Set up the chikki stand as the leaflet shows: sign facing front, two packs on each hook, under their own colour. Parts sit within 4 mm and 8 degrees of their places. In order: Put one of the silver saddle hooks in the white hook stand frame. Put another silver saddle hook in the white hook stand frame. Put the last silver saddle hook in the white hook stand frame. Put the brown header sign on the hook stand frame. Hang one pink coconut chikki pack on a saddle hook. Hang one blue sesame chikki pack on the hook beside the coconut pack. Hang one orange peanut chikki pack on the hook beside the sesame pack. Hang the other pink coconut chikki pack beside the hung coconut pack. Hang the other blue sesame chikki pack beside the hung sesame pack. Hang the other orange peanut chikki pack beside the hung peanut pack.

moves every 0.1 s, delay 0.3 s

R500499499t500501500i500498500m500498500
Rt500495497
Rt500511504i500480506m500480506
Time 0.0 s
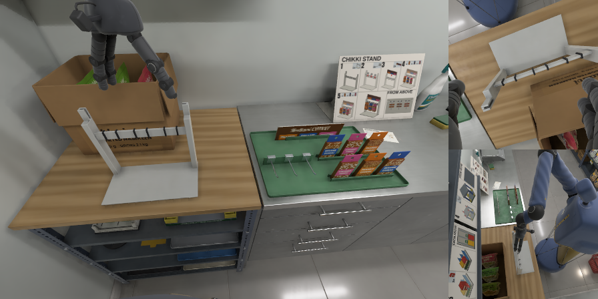C545 R447550358500600500405500532153t500408677i515590678m485590678e548450310

Rt500515506i500480506m500480506
Ri500480505m500480505
Rt500509502i500479503m500479503
Ri500479502m500479502
Rt500504500i500479501m500479501
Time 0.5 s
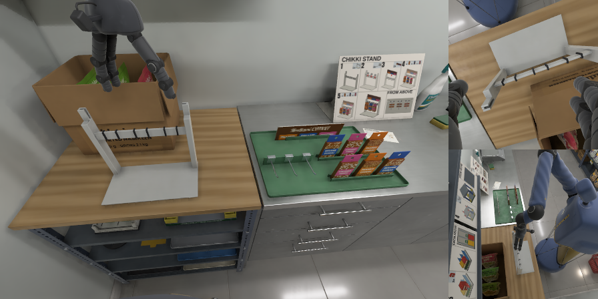C545 R447550358500600500405500532132t500419681i515572683m485572683e548450310

Rt500507501i500479500m500479500
Rt500508501i500480499m500480499
Rt500509500i500480497m500480497
Rt500509499i500480496m500480496
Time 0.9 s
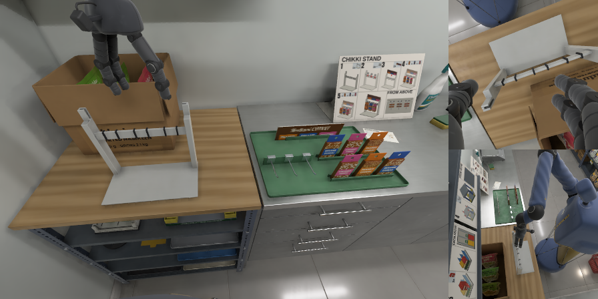C545 R447550358500600500405500532100t500426682i515548686m485548686e548450310

Rt500510499i500480495m500480495
Rt500511499i500482495m500482495
Rt500512498i500487495m500487495
R499499498t500511497i500491495m500491495
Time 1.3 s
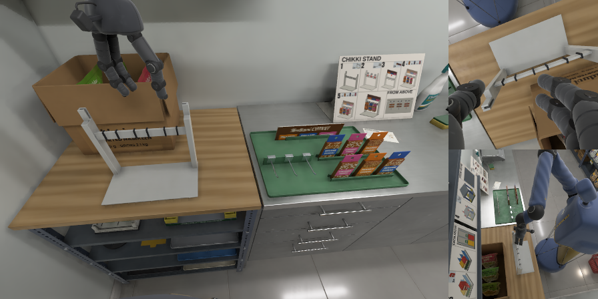C545 R447550358500600500405500532064t500437682i515523683m485523683e548450310

R499498497t500510497i500494496m500494496
Rt500510497i500496497m500496497
hold
hold
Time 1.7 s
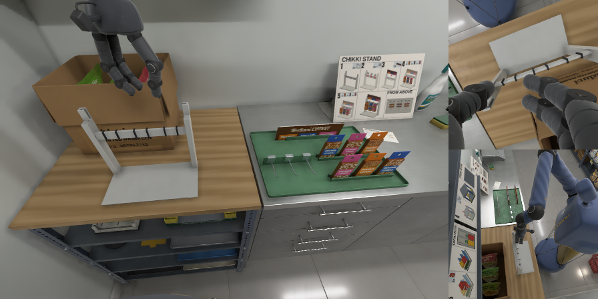C545 R447550358500600500405500532033t500452679i515507676m485507676e548450310

hold
B499501500
B495506497
B488516492
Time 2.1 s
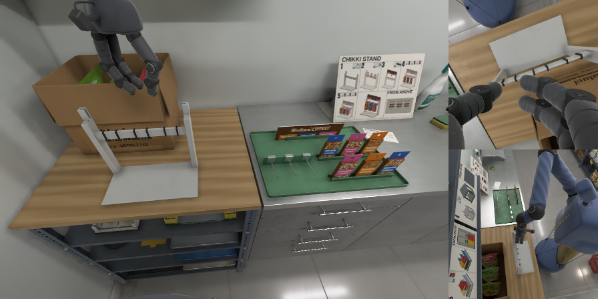C545 R447549358500600500405500532022t500460677i515504674m485504674e548450310

B479527487
B472536482
B467543479
B464548477
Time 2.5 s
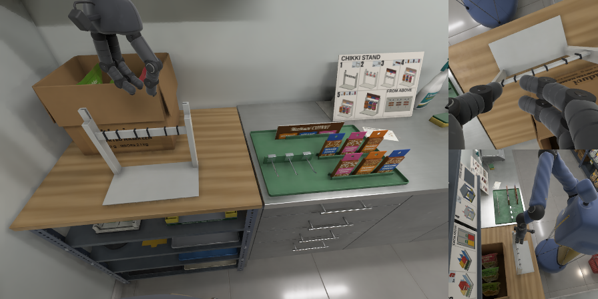C545 R446549357499600500405499532022t500460677i515504674m485504674e544450308

B462550476
B463549476
B466544479
B471538482
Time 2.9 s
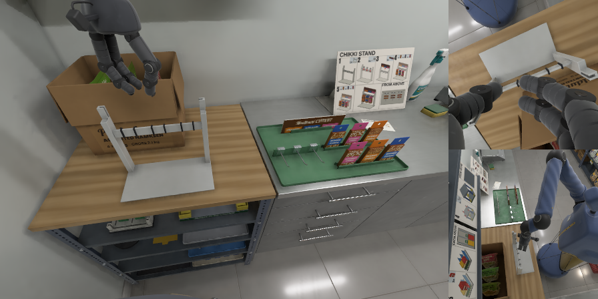C545 R446549357500600500405500532022t500460677i515504674m485504674e547450310

B477530486
B485520491
hold
hold
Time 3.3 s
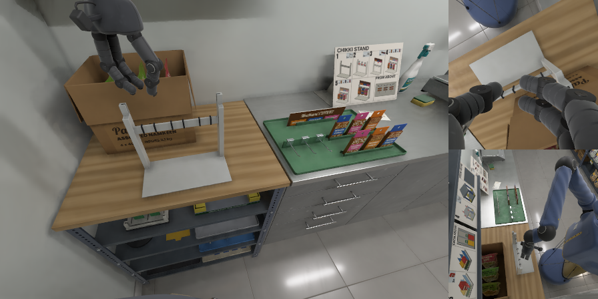C545 R447550358500600500405500532022t500460677i515504674m485504674e548450309

hold
R509502499501496499500
R516507500501491498500
R527511503502486498500
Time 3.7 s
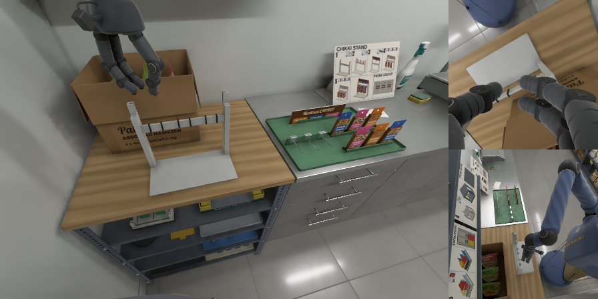C545 R447550358500600500405500532022t500460677i515504674m485504674e549450310

R535513506502484498500
R540514507502482498500e528496495
R540515506502482498500e527495494
R539514505503482497500
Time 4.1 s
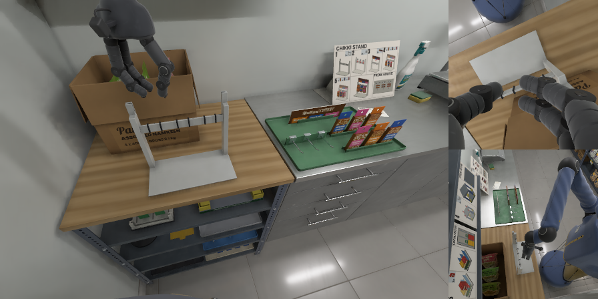C545 R456554359502600502401502517022t500460677i515504674m485504674e556449309

R539514506503482497500
R539515506502481497500
R540515507502481497500
R540515507503482497500e527498492
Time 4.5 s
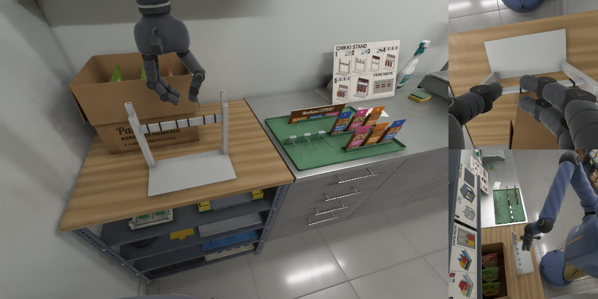C545 R473560362504600507401505490022t500460677i515504674m485504674e567447306

R539515506503482497500e526498491
R538514506503482497500e526500493
R538515508502482497500e527502495
R538516509502482497500e527504495
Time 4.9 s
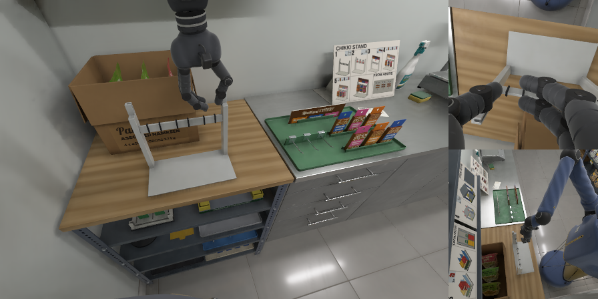C545 R490567366505599511407509464022t500460677i515504674m485504674e579447303

R538517510502482497500e527505495
R538517510503482498500e528505495
R537517510503482497500
R536517510503481497500
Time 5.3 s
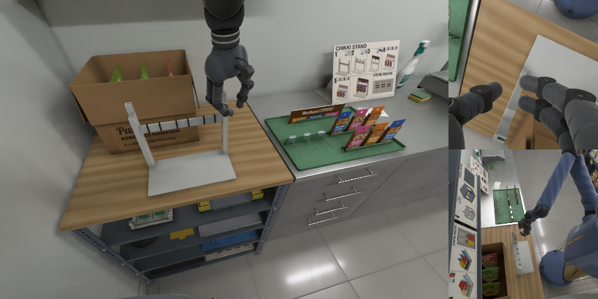C545 R507574370505599516421514440022t500460677i515504674m485504674e590448300

R536517511503481497500
R537517512503482497500
R537518512503482497500e527511496
R536518512503482498500e527511496
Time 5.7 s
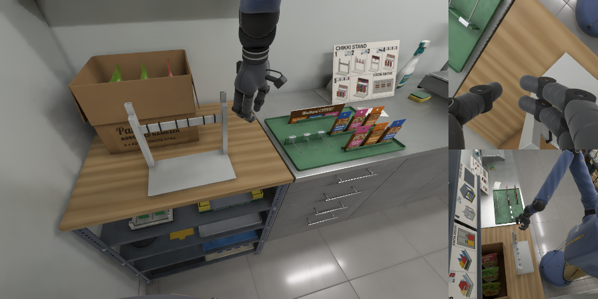C545 R524582375504598521441519421022t500460677i515504674m485504674e602451298

R535518512503482498500e528513496
R535518512503482497500e528515497
R536519512503482497500e536524500
R535519512502482497500e543532502
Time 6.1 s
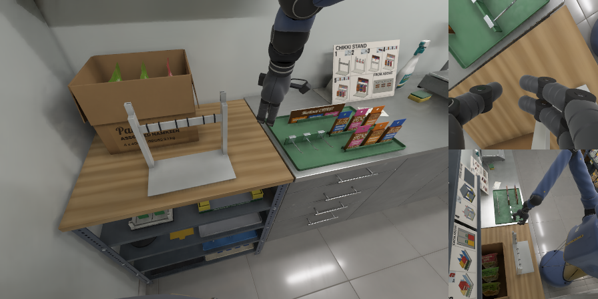C545 R540590380501597525465524409022t500460677i515504674m485504674e614455296

R535520512502483498500e547540502
R534521512503483498500e545540500
R533522511503483497500e538534498
R529525510503484497500e535538500
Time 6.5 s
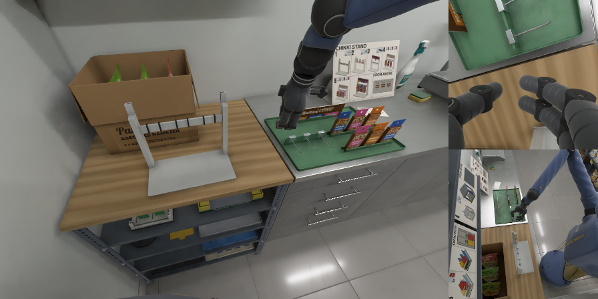C545 R555599386498596528492527404022t500460677i515504674m485504674e630467296

R525526509502486498500e532539501
R517523506502492499500
R508518503501496499500
R501510500
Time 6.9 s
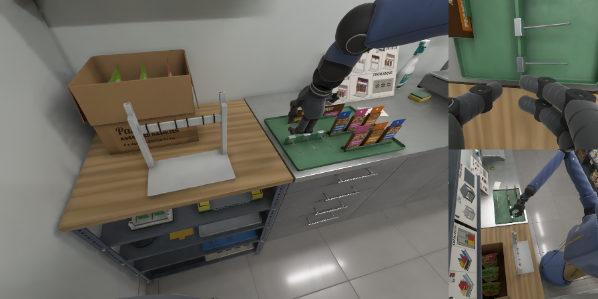C545 R569610391493595530516531406022t500460677i515504674m485504674e645482295

hold
hold
hold
hold
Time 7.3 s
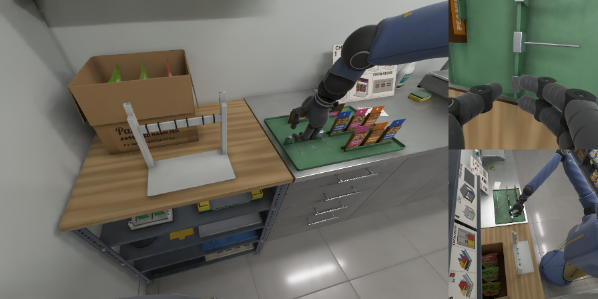C545 R573617392492595530522531408022t500460677i515504674m485504674e647486296

hold
hold
R497498500
hold
hold
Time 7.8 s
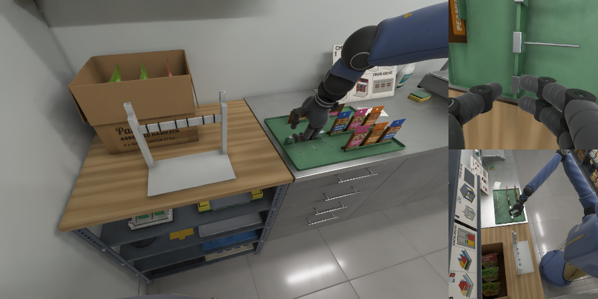C545 R573617392493595530522531408022t500460677i515504674m485504674e647486296

hold
R497507501
R496515503501499500500
R495518503
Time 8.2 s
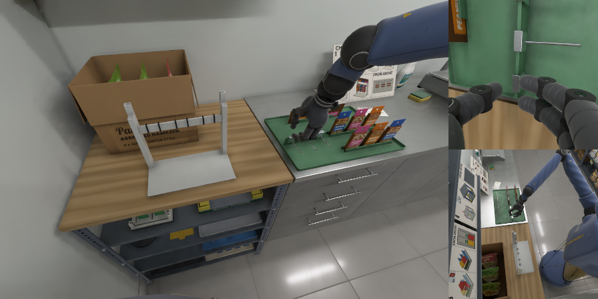C545 R573617392493595530522531408022t500460677i515504674m485504674e647486296

R496516503e504519509
R497514501e507523508
R498512500e508522506
R499506499e506515503
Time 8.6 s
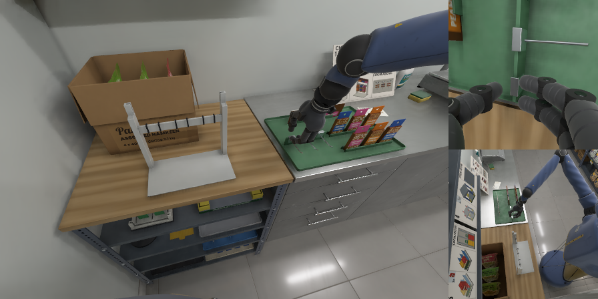C545 R572622394492595531522532408022t500460677i515504674m485504674e647490299

R499501499
hold
hold
Rt500505500i500496498m500496498
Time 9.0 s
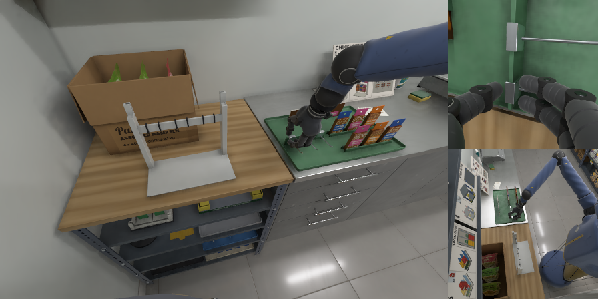C545 R571627394492595531522532408022t500460677i515504674m485504674e649497301

hold
Rt500505500i500496498m500496498
Rt500505499
Rt500505500i500498499m500498499
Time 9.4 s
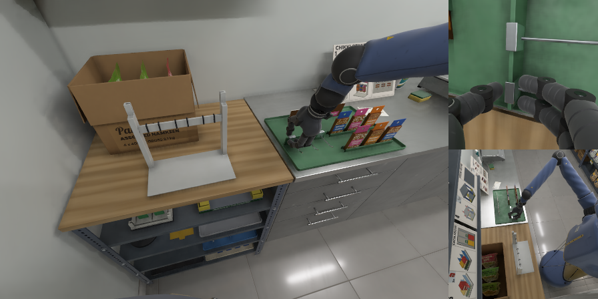C545 R571627394492595531522532408016t500463677i515502673m485502673e649497302

Ri500498499
Rt500504500m500498499
Rt500506499
Ri500497498m500498498
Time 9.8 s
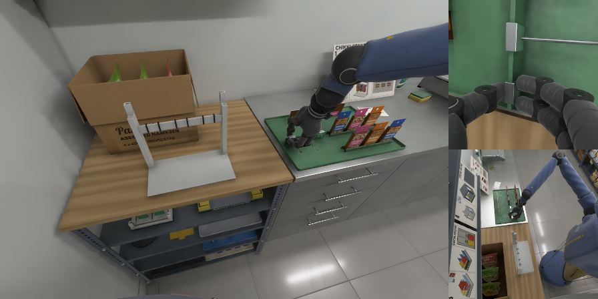C545 R571627394492595531522532408010t500468677i515500672m485500672e649497301

hold
Ri500496498m500497498
Rm500496498
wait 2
R499490499
R499481499
R498475499
R498474499
R499478500
